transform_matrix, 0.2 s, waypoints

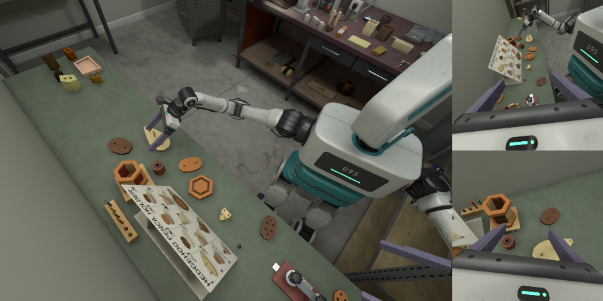R 305 -742 1011, 56 -43 -70, -69 -71 -11, 116. L 434 79 1266, -11 -79 -60, -97 21 -10, 128. Base. Camera 648 -231 1789, -50 -22 -84, -49 87 7
right matrix: 0.451 -0.691 0.565 0.305 -0.549 -0.714 -0.435 -0.742 0.704 -0.114 -0.701 1.011; gripper: 0.116
left matrix: -0.200 -0.974 -0.109 0.434 -0.574 0.206 -0.792 0.079 0.794 -0.096 -0.600 1.266; gripper: 0.128
base: 0.000 0.000 0.000

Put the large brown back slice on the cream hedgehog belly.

right matrix: 0.409 -0.758 0.509 0.318 -0.574 -0.647 -0.502 -0.788 0.709 -0.087 -0.699 0.986
left matrix: -0.200 -0.974 -0.109 0.434 -0.574 0.207 -0.792 0.079 0.794 -0.095 -0.601 1.266
